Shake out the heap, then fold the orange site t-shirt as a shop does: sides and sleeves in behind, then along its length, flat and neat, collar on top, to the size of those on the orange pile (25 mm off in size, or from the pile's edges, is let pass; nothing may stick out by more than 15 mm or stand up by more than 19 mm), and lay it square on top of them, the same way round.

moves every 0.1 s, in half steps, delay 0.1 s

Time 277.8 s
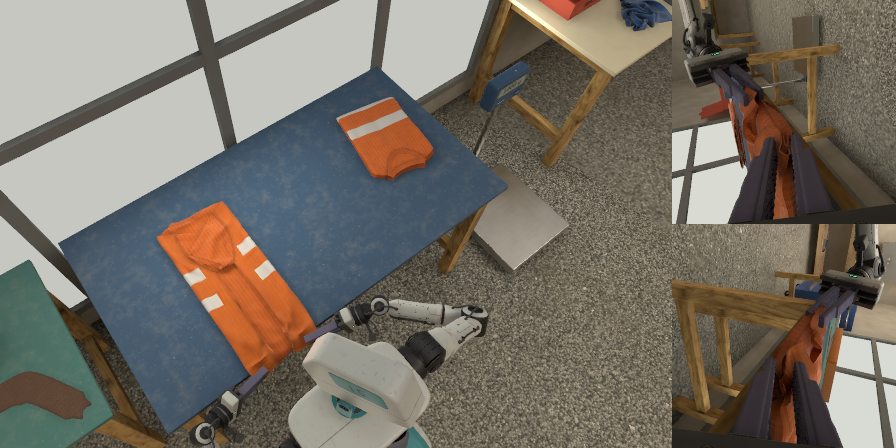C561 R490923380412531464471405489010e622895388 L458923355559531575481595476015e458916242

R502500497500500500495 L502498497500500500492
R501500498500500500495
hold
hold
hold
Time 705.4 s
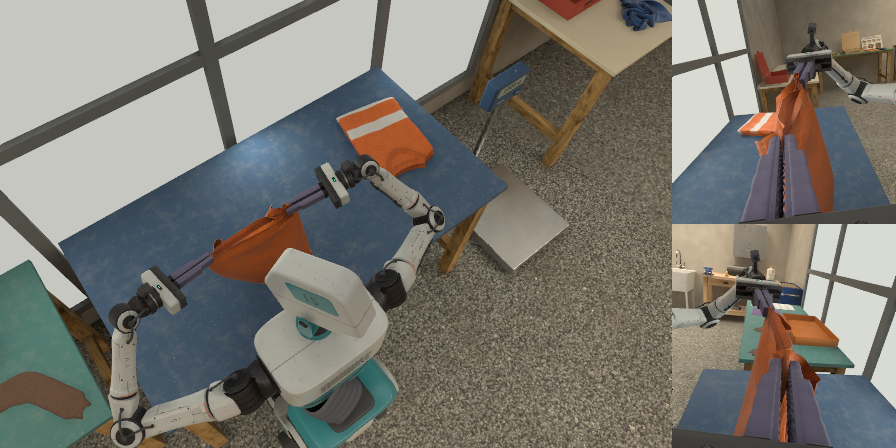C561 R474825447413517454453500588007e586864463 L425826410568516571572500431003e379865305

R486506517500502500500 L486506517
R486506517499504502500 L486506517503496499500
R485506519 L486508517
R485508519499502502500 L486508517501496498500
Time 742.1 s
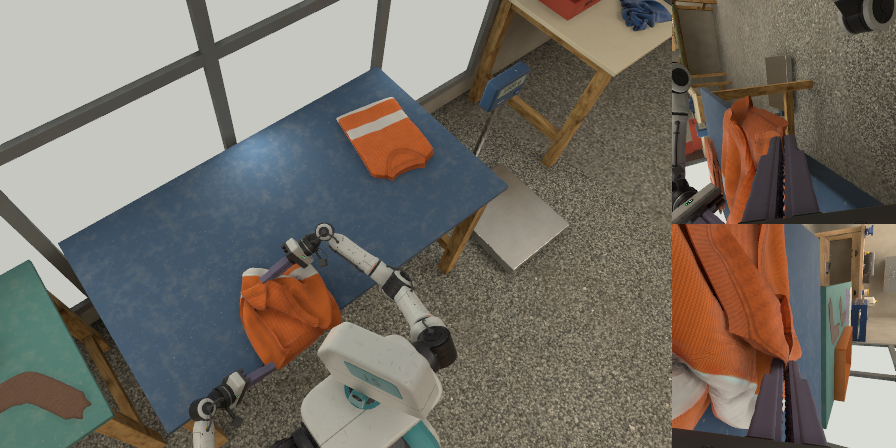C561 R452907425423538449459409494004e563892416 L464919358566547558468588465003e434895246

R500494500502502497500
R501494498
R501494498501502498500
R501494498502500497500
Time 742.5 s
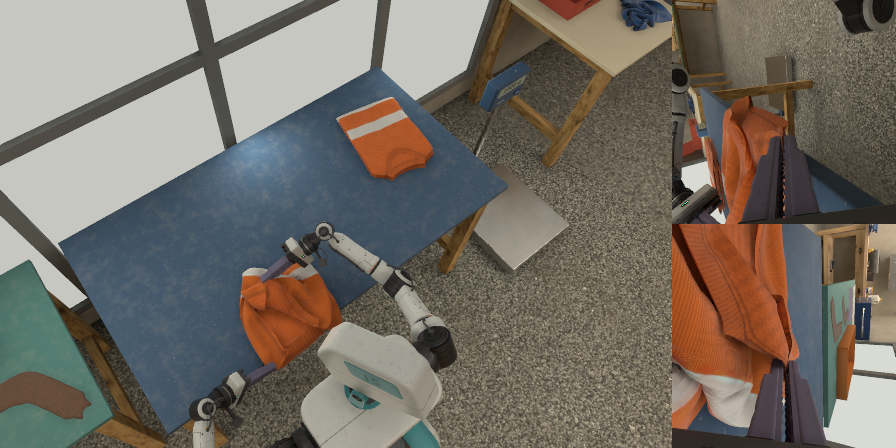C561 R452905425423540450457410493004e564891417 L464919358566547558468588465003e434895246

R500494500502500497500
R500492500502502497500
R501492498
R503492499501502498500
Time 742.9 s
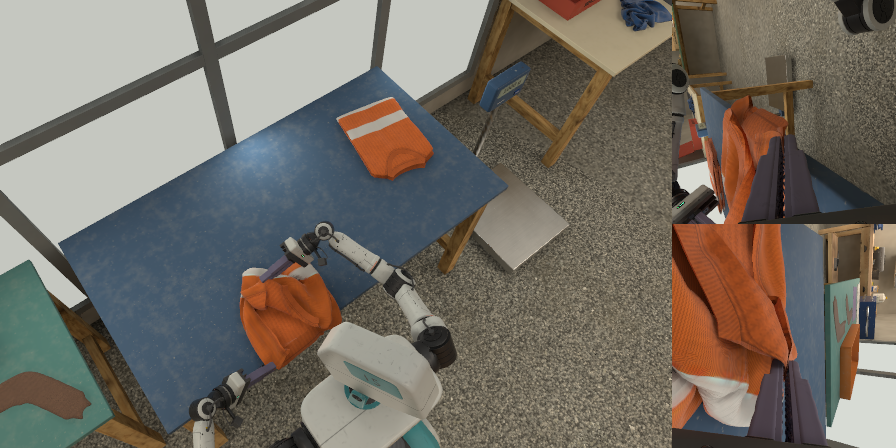C561 R452904425424543451455411493004e565890417 L464919358566547558468588465003e434895246

R503492499502502497500
R501492498
R499492497502500497500
R501492498502502497500
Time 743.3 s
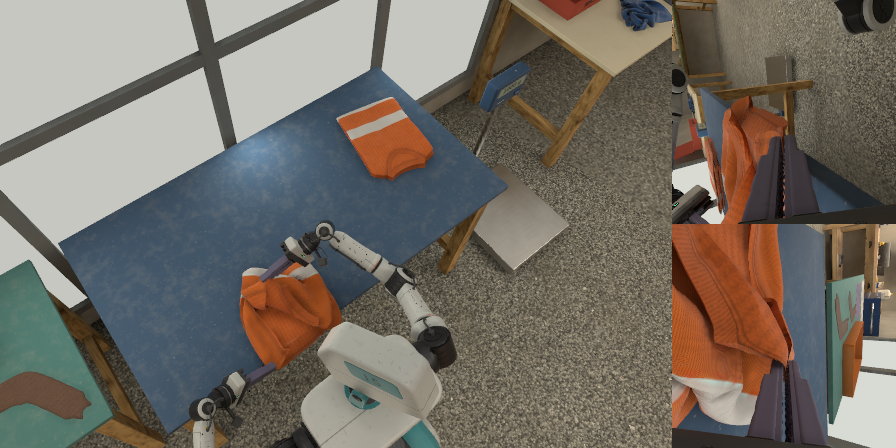C561 R452902425424545452453412492004e565889418 L464919358566547558468588465003e434895246

R502490497502502497500
R502492497502502497500
R501492498503502495500
R503492499
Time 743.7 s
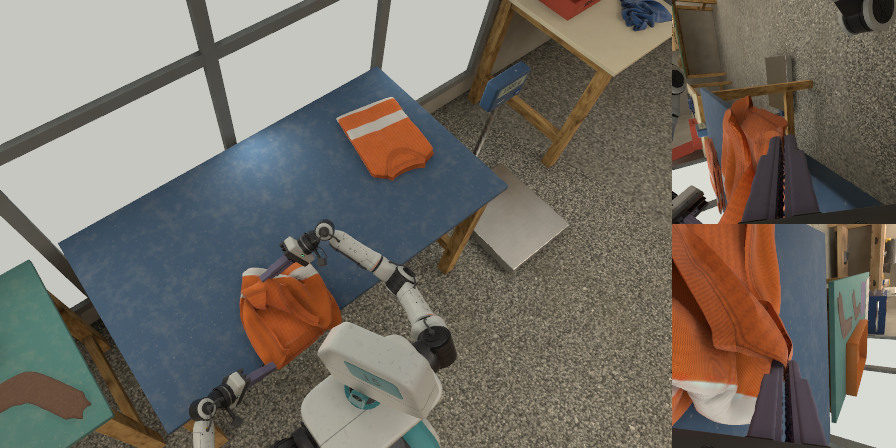C561 R452900424425548454450414491004e566888419 L464919358566547558468588465003e434895246

R503490499502502497500
R502490497502502497500
R502490497504502497500
R502492497503502495500
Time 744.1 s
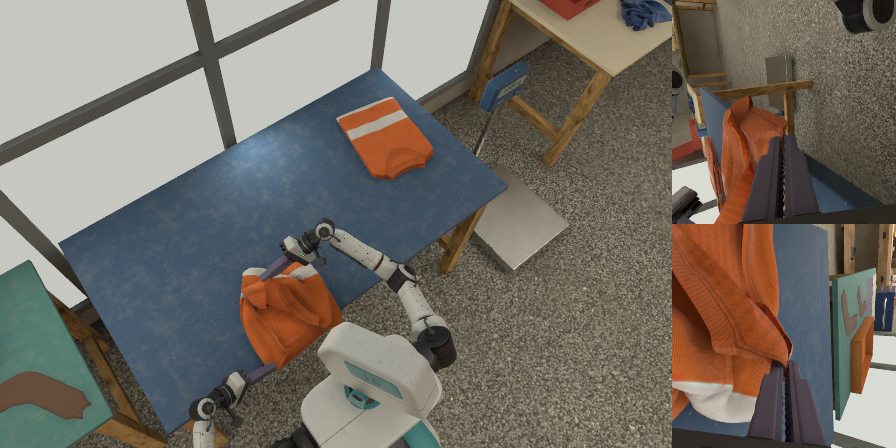C561 R453898423425550456448415491004e567887420 L464919358566547558468588465003e434895246

R502492497
R502492497502500497500
R502490497502502497500
R503490495503502495500
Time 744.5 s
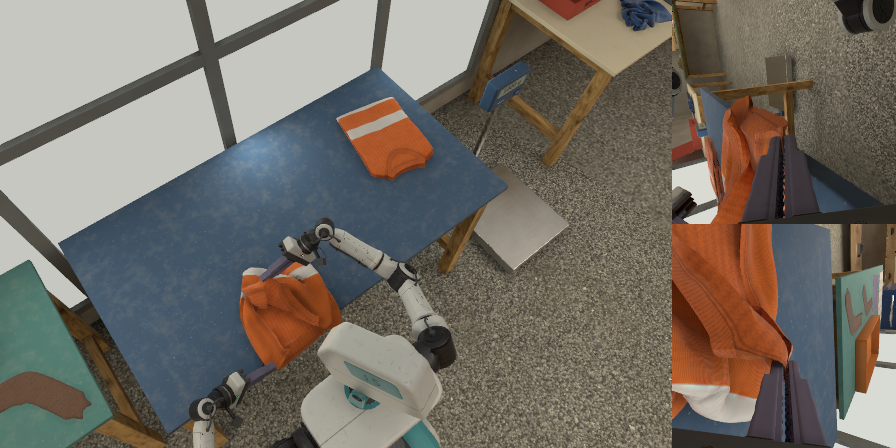C561 R453896423427553458445417490004e567885421 L464919358566547558468588465003e434895246

R503490495503502495500
R502490497502502497500
R502492497502502497500
R505492496503502495500
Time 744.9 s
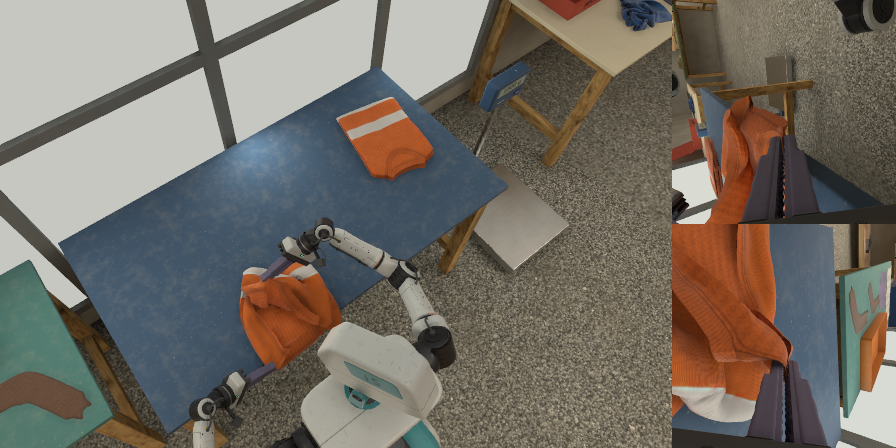C561 R454894422428556460443419490004e567884422 L464919358566547558468588465003e434895246

R503490495505502496500
R503490495502502497500
R503492495502502497500
R503492495503502495500
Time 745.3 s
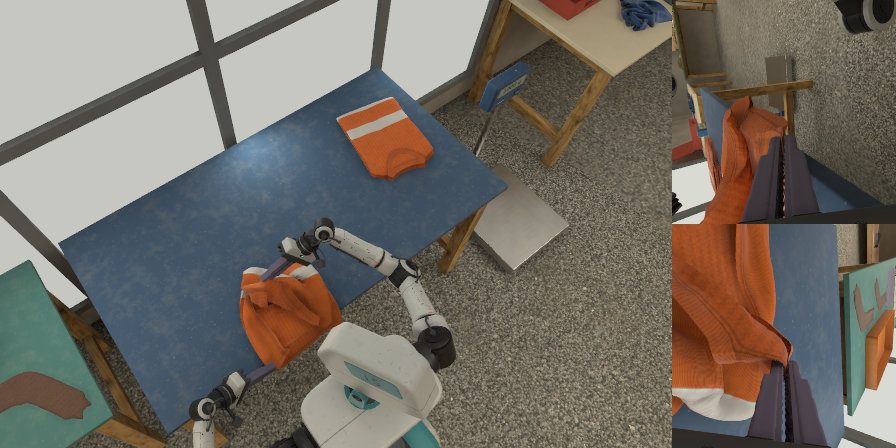C561 R455892421429559463440421489004e568882423 L464919358566547558468588465003e434895246

R503490495503502495500
R503490495503502495500
R505492496503502495500
R505492496506500497500
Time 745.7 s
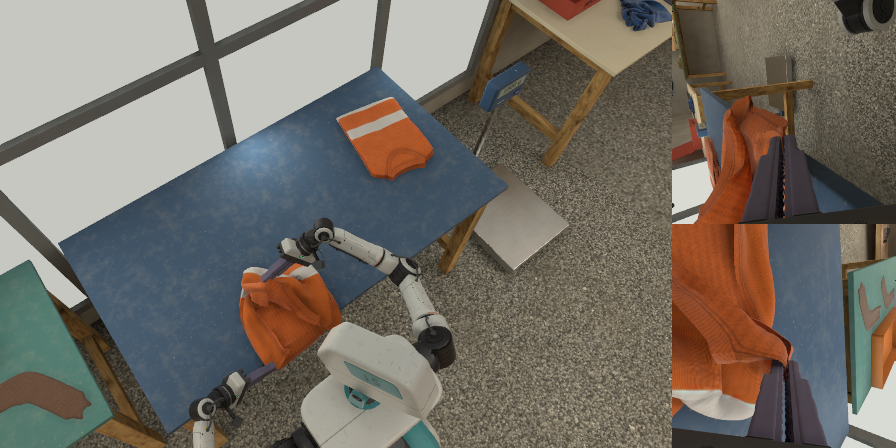C561 R455890420430563466437424488004e567880424 L464919358566547558468588465003e434895246

R503492495510496499500
R503492495513492501500
R503492495515488502500
R503492495518486501500
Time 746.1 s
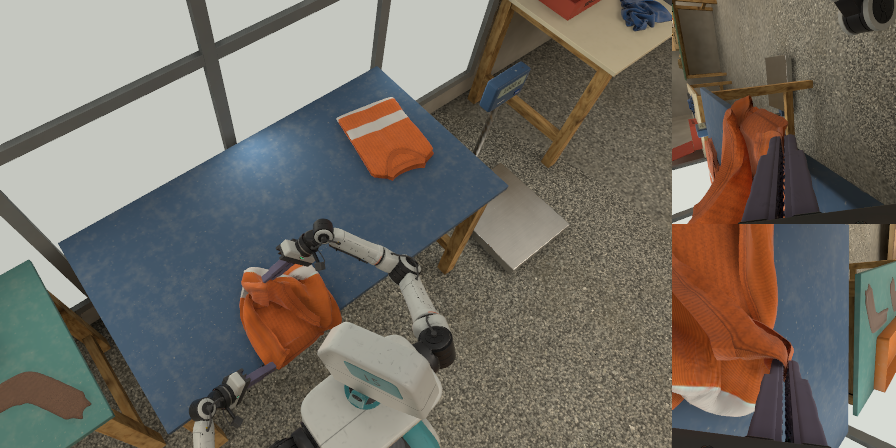C561 R456888418432566468437425479004e567878425 L464919358566547558468588465003e434895246

R504492493518488501500
R504492493518488501500
R504492493518488501500e493494501
R504492493518488501500
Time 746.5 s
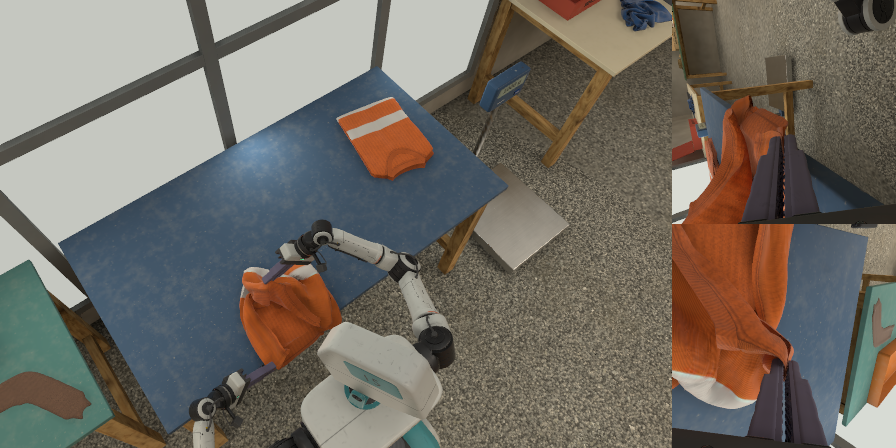C561 R457887417434570471440429463004e566876425 L464919358566547558468588465003e434895246

R502492492520488502500
R504492493518488501500
R505492491518488501500
R504492493517488503500
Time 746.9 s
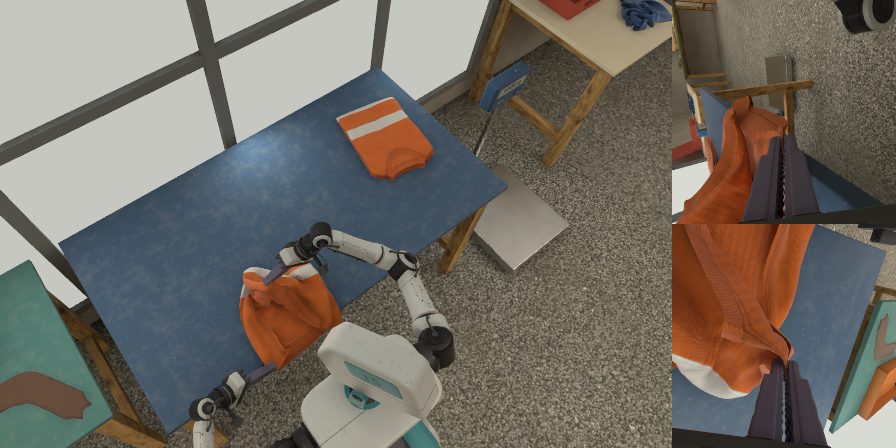C561 R458885415436573475445434449004e565873426 L464919358566547558468588465003e434895246

R502492492517488503500
R503494490518488501500
R505494491518488501500
R504492493515488502500
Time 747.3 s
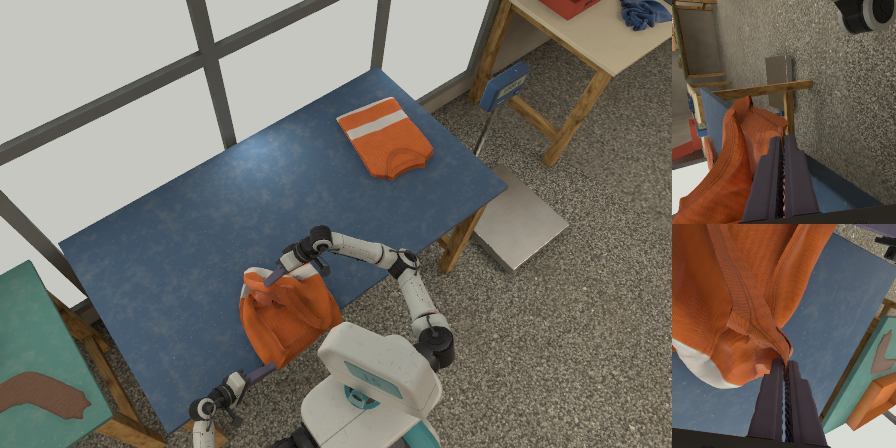C561 R458883414437575480451442435004e565871427 L464919358566547558468588465003e434895246

R504492493515488502500
R503494490516488500500
R503494490518488501500
R503492490517490503500
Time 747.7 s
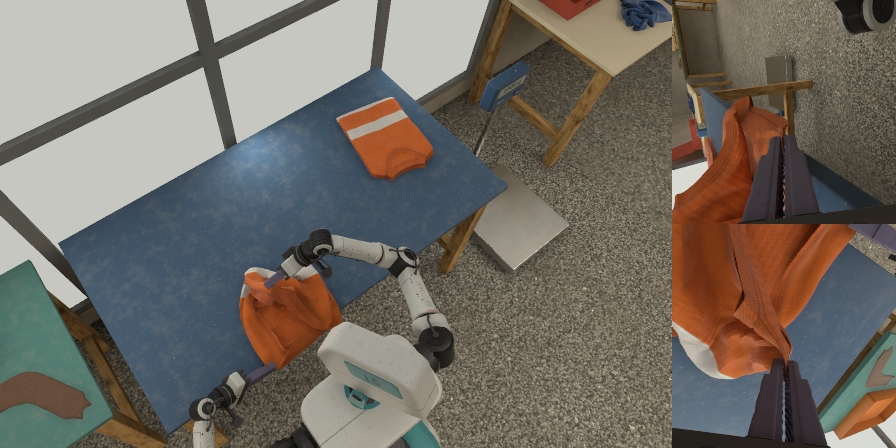C561 R459882412438577483458450424004e564869427 L464919358566547558468588465003e434895246

R504492493515490502500
R504494493513490501500
R503494490515490502500
R503494490515490502500
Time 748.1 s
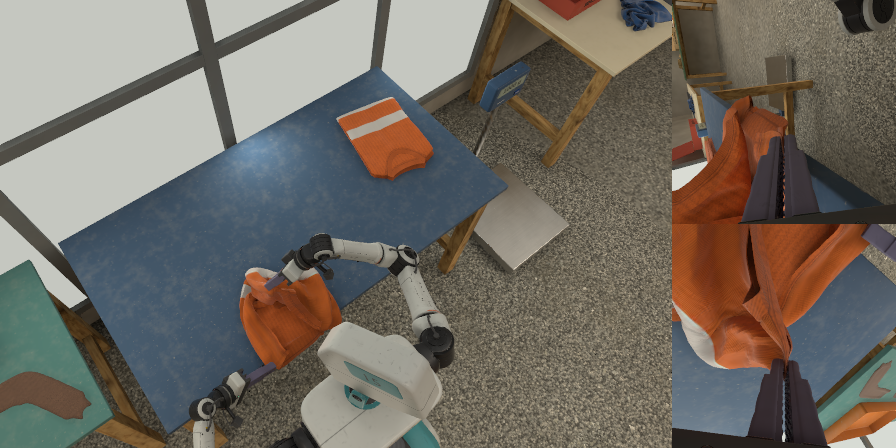C561 R460880410439578488465459416004e564867428 L464919358566547558468588465003e434895246

R502494492513490501500
R502494492513490501500
R503494490513490501500
R503494490515490502500
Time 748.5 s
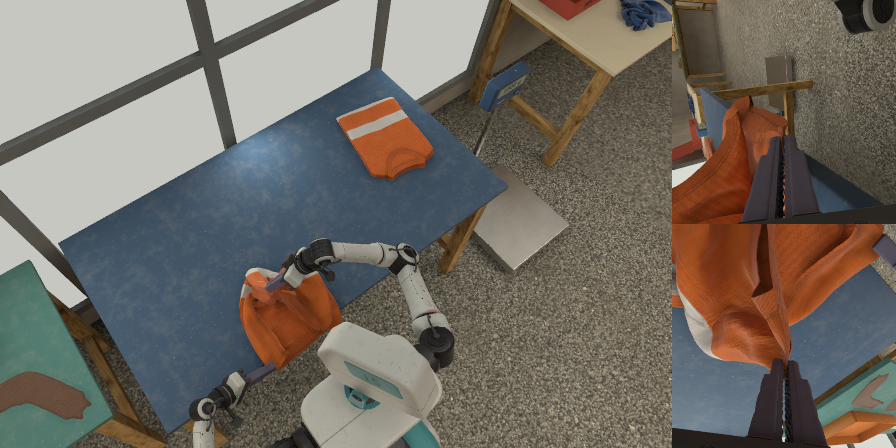C561 R460879408439579492471468410004e564866428 L464919358566547558468588465003e434895246

R502494492513490501500
R504496493513492501500
R502496492513492501500
R502494492511492501500
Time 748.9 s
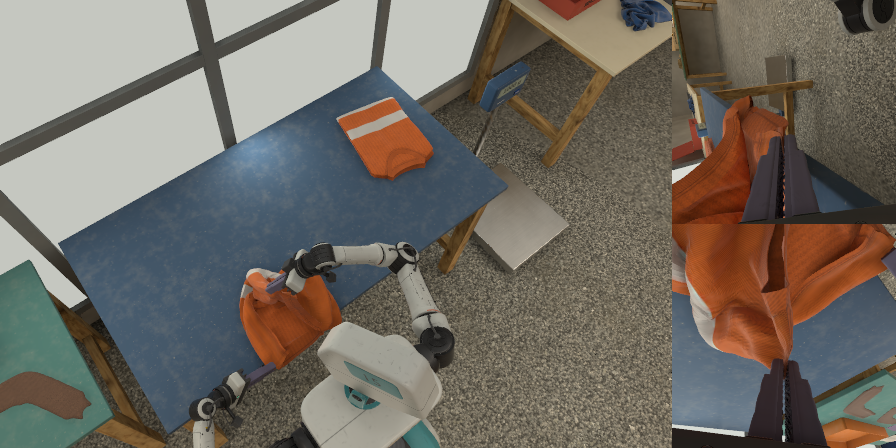C561 R461878406439579496478478405004e563864428 L464919358566547558468588465003e434895246

R502494492511492501500
R504496493511492501500
R504496493511492501500
R501496494512492500500
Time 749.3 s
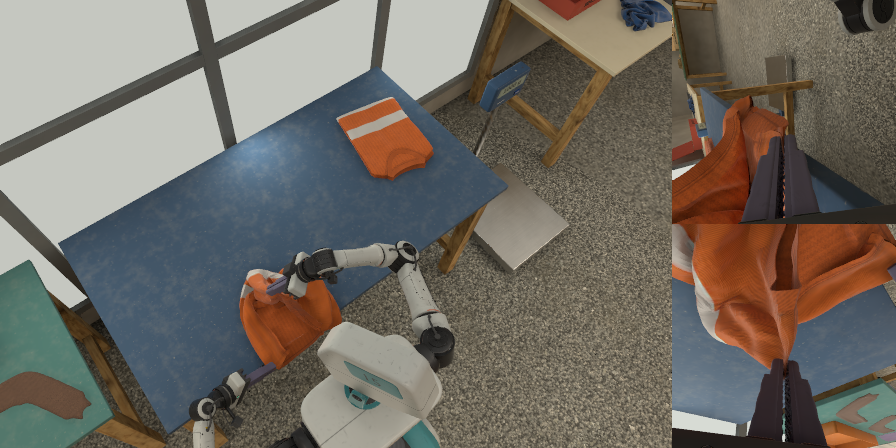C561 R462877405438578499484486402004e564863429 L464919358566547558468588465003e434895246

R501496494512494500500
R502496492509494500500
R503496495508494502500
R502498497504496500500
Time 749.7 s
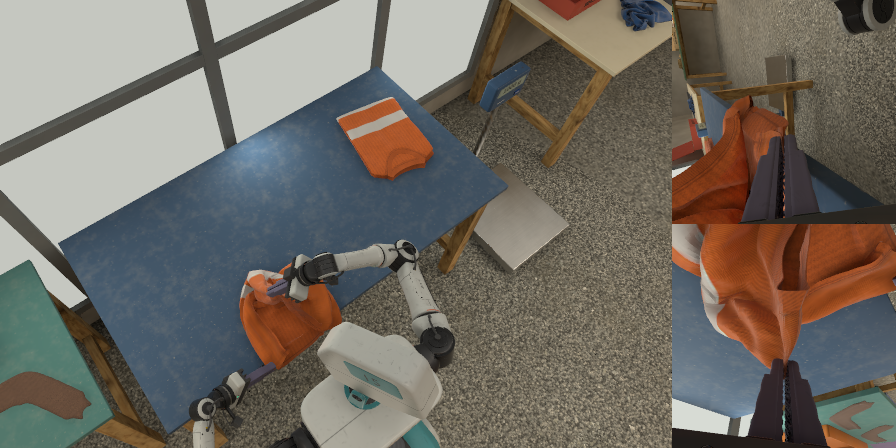C561 R462876403438578502489494401004e563861429 L464919358566547558468588465003e434895246

hold
hold
hold
hold
R501498498504498500500
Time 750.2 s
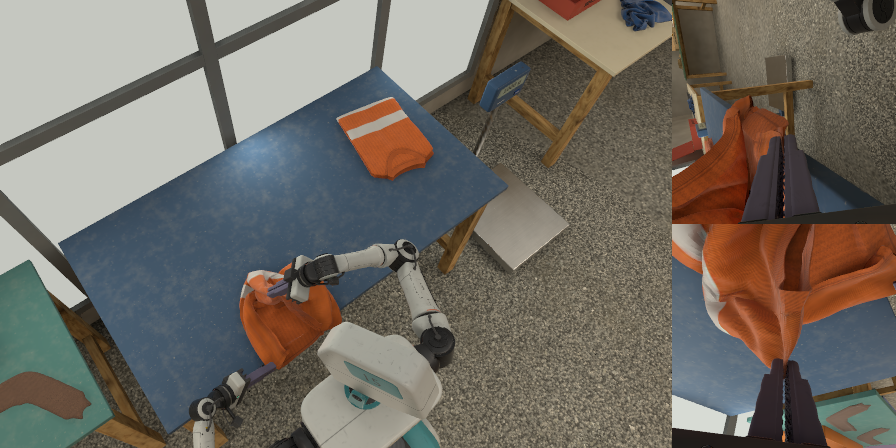C561 R462876403438578502490495401004e563861429 L464919358566547558468588465003e434895246

R500498496506496501500
hold
R500498500502498501500
hold
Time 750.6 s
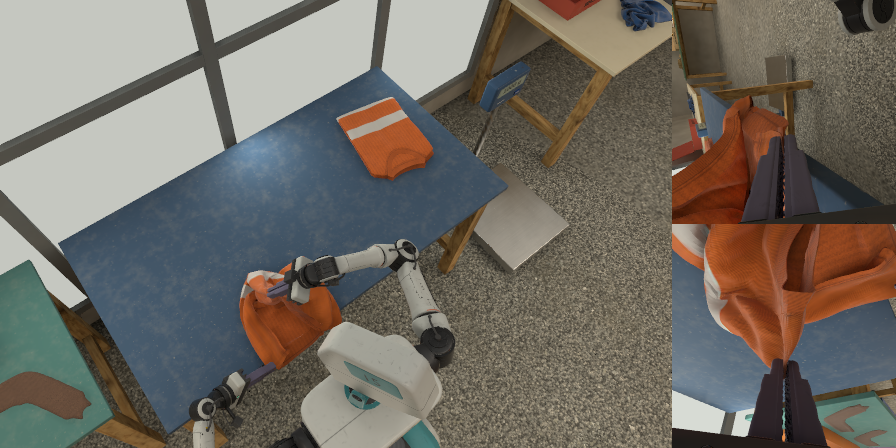C561 R462875402437578503492498400004e563861429 L464919358566547558468588465003e434895246

hold
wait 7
R500502491504496497500
R499502481508494498500
R498502476510492499500
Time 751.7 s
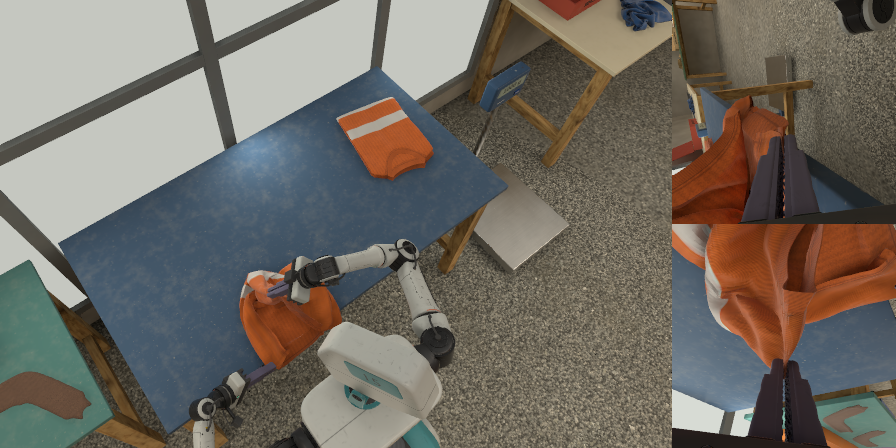C561 R462876401438578504494500400004e562860429 L464919358566547558468588465003e434895246

R497502473510490499500
R498504471511488497500
R497504469514488496500e476500493
R498506467514486496500e474498493
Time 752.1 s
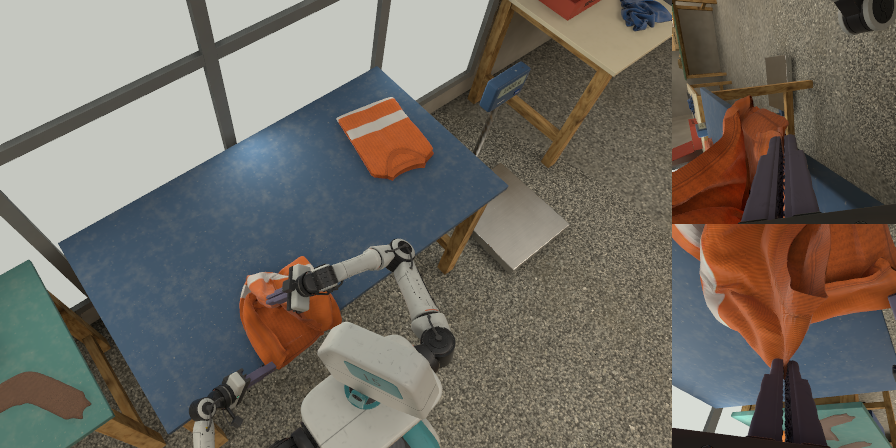C561 R462876395439579506502508400004e557859428 L464919358566547558468588465003e434895246

R498510467514486496500
R497510464514486496500
R498510462515486497500 L500500500
R498512462515484497500
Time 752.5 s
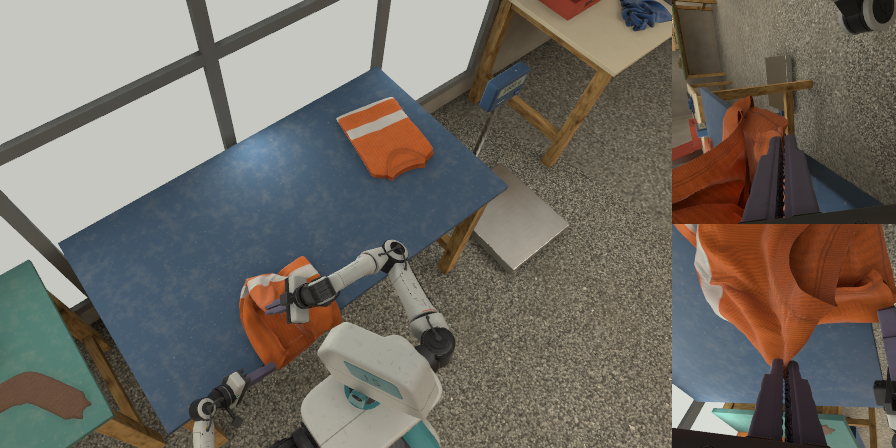C561 R461878387440580508512519403004e552857426 L464919358566547558468588465003e434895246

R497514464515484497500
R499516465516484495500
R499518465516484495500
R499520465514486496500
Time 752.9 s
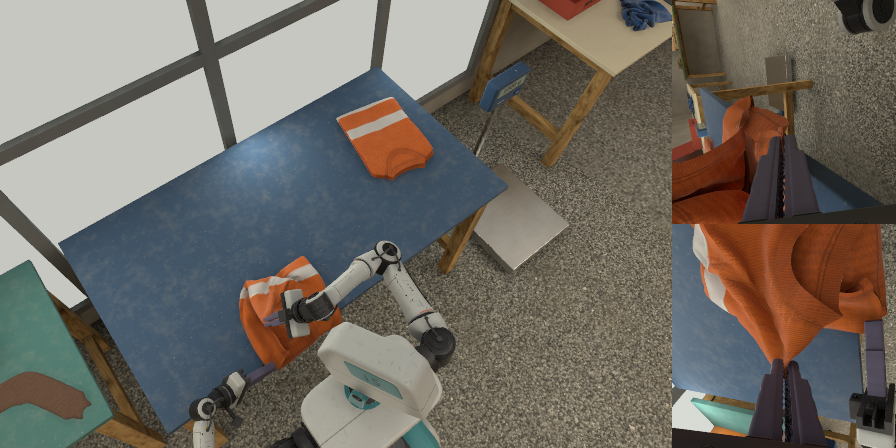C561 R461882380441580511524530408004e546855424 L464919358566547558468588465003e434895246

R498524467512486495500
R500526468514486496500
R501528470514486496500
R501528470512486495500
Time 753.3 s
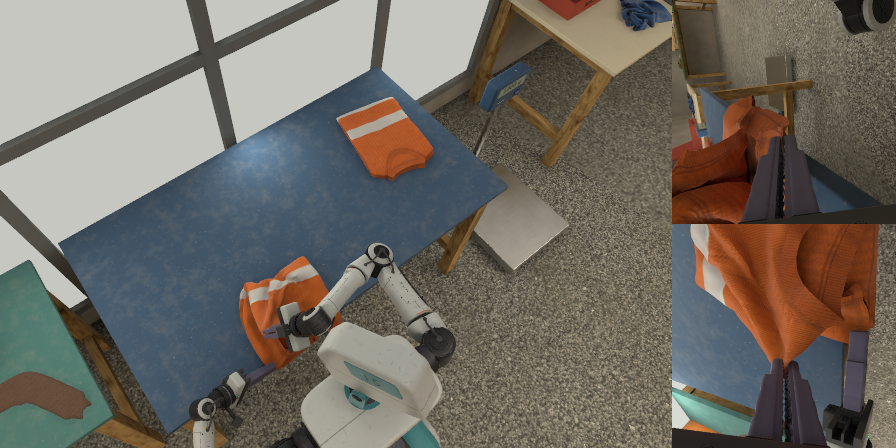C561 R460887372442581513535539415003e541855421 L464919358566547558468588465003e434895246

R500528472512488495500
R499526477511490497500e480492487
R500526479509490496500e486480492
R501524482508490498500e490482494
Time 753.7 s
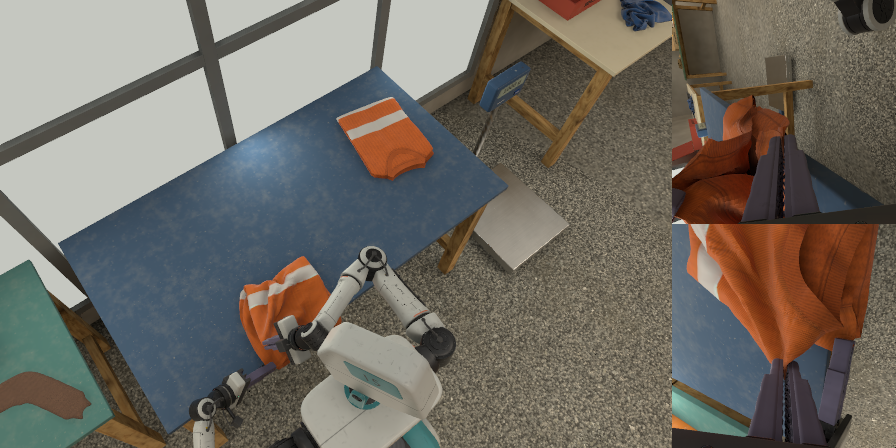C561 R460893367444581515543545422003e537853418 L464919358566547558468588465003e434895246

R502520485507492499500
R501510489
R499502497501498498500
hold
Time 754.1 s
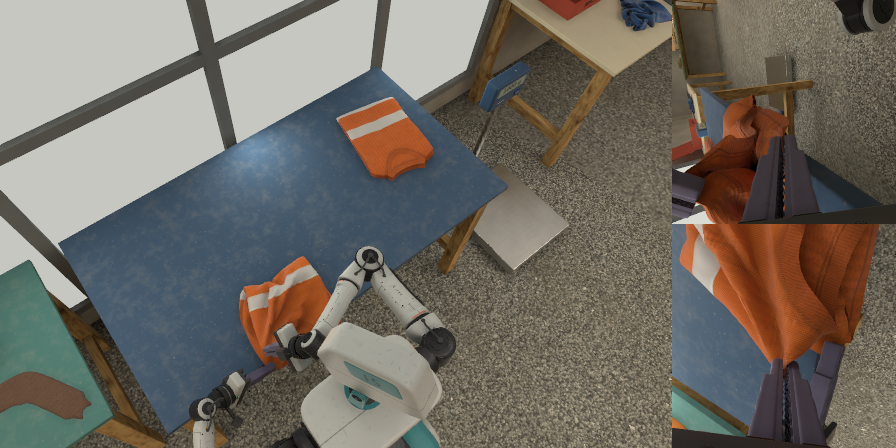C561 R460897364444581516547548426003e536852418 L464919358566547558468588465003e434895246

R500500500
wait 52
L500500500500500500510
L500500500500500500509
R500500500502500501500
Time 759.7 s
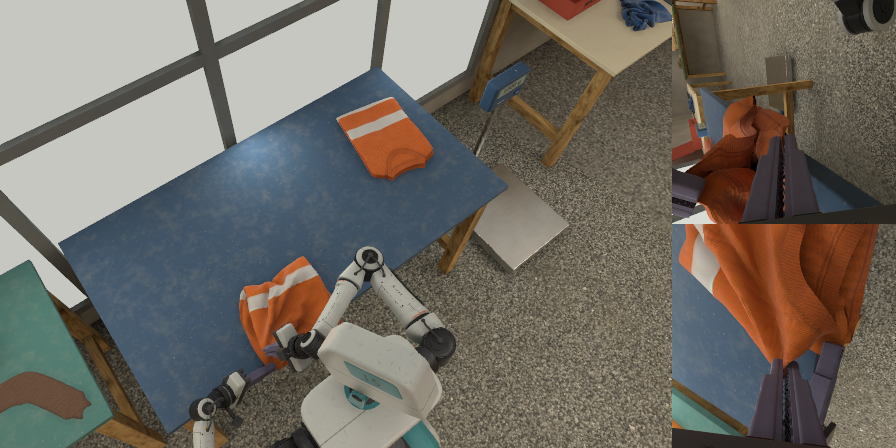C561 R460897364444582516548547426003e536852418 L464919358566547558468588465003e434895246

L500500500503500499516
hold
R499502497 L498502499500500500516
R499502497503500499500
